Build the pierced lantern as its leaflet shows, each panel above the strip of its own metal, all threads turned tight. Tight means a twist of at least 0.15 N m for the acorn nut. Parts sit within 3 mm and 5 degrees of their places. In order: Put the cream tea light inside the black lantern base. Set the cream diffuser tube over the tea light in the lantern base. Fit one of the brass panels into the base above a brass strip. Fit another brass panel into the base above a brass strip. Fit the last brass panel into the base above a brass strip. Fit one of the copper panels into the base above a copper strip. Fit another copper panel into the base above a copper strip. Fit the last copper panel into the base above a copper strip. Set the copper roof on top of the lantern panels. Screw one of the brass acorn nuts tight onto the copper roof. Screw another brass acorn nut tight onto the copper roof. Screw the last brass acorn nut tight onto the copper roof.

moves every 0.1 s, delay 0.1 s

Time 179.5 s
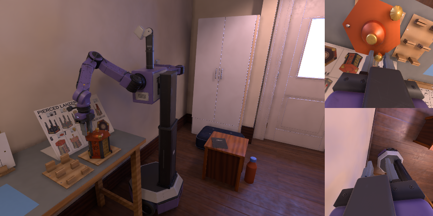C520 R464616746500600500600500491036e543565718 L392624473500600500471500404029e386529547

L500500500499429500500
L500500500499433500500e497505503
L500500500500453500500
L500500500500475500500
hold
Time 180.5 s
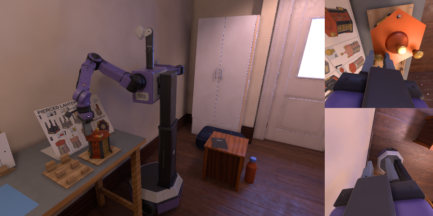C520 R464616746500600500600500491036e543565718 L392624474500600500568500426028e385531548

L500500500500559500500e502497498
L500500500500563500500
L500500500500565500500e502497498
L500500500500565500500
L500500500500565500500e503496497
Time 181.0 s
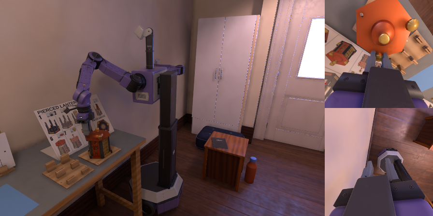C520 R464616746500600500600500491036e543565718 L392624474500600500499500400020e386529548

L500500500500565500500
L500500500500565500500e504496497
L500500499500565500500
L500500499500565500500e504495496
L500500499500565500500
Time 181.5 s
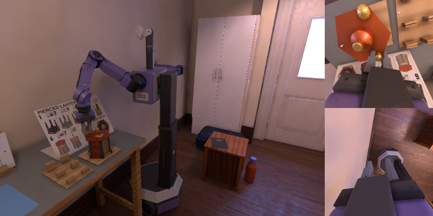C520 R464616746500600500600500491036e543565718 L392624474500600500412500452020e388527547

L500500499500565500500e504494496
L500500499500565500500
L500500499500565499500
L500500499500565499500e507492495
L500500499500565499500
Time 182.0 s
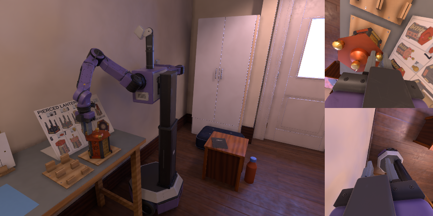C520 R464616746500600500600500491036e543564718 L392624474500600500411500545020e390524544

L500500499500565500500e507493495
L500500499500564500500
L500500499500565500500
L500500500500565500500e511490492
L500500500500565500500
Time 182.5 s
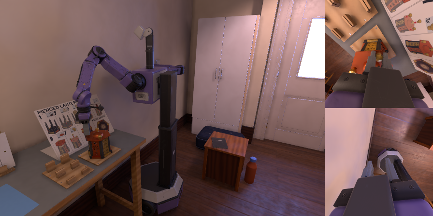C520 R464616746500600500600500491036e543565718 L392624474500600500475500597020e394520542

L500500500500565500500
L500500500500564500500e514489490
L500500500500560500500
L500500500500555500500
L500500500500549500500e512492491
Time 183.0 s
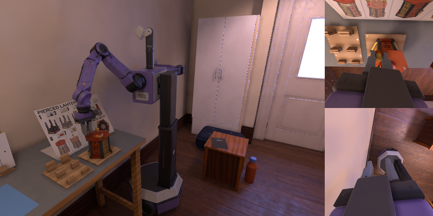C520 R464616746500600500600500491036e543565718 L392624473500600500570500572020e399516538

L500500500500542500500
L500500500500530500500
L500500500500520500500
L500500500500512500500
L500500500500510500500
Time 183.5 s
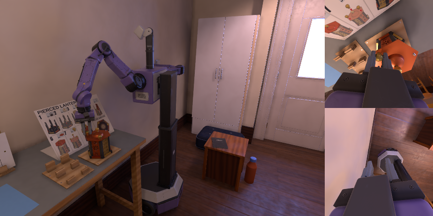C520 R464616746500600500600500491036e543564718 L392624473500600500595500532020e404513535

L500500500500509500500
L500500500500509500500
hold
hold
hold
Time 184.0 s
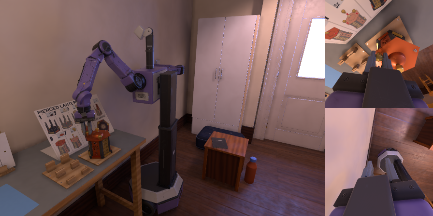C520 R464616746500600500600500491036e543564718 L392624473500600500598500520020e405512534

hold
L500500500500501500516
hold
hold
hold
L499494500
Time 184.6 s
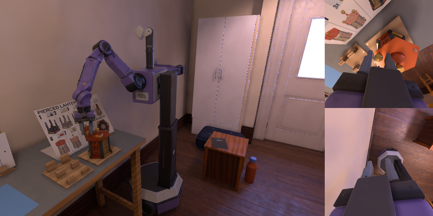C520 R464616746500600500600500491036e543564718 L392624473500600500598500519036e405512534

L498484500500499500500
L488473501500495500500e499496517
L472464503500487500500e494499523
L457460505500481500500e489503525
L449459507500477500500e488505523
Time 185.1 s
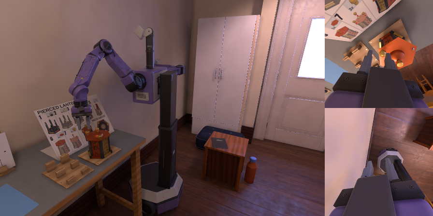C520 R464616746500600500600500491036e543564718 L389616474500600500597500524036e405511539

L447460509501476500500e488506519
L447462512501476500500
L448465516501476500500
L449468520500476500500
L449470524500475500500e490508514
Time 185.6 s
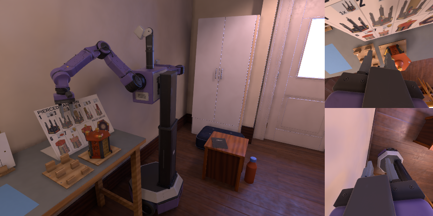C520 R464616746500600500600500491036e543564718 L364598478500600500581500559036e400513547

L450473528500475501500e490509514
L450474530500475501500e490509512
L451475532501476501500e491509509
L452477532501476500500
L454481533501476500500
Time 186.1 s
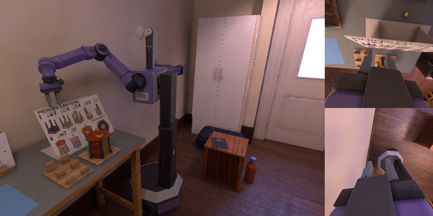C520 R464616746500600500600500491036e543565718 L343586490500600500555500584036e396517553

L459489533500475500500
L464499534500475501500
L472512536500475501500
L480524538500476501500e490514524
L489537539500476500500e492515530
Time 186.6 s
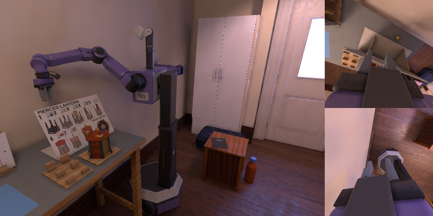C520 R464616746500600500600500491036e543565718 L326585504500600500521500598036e392521556

L496547539500476500500e493516534
L501554537501476500500e495517533
L505558534500476500500e496518532
L509561530500476501500e496520530
L513562527500476501500e496521528
